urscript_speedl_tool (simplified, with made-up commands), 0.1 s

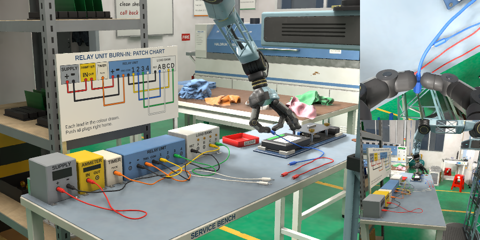R 355 437 1814, 23 93 -28, 97 -20 14, 4, tips 0 -17 158, 30 94 176, 0 11 160, -30 95 176. Base. Camera 571, 0 21 98, 100 1 0

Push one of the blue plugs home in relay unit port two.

speedl(in_tool([-0.005, -0.114, -0.026, -0.33, 0.27, -1.24]), a=5)
rq_move(255)
set_thumb([0.000, 0.000, 0.000])
set_index([0.000, 0.000, 0.000])
set_middle([0.000, 0.000, 0.000])
set_ring([0.000, 0.000, 0.000])
set_base([0.000, 0.000, 0.00])
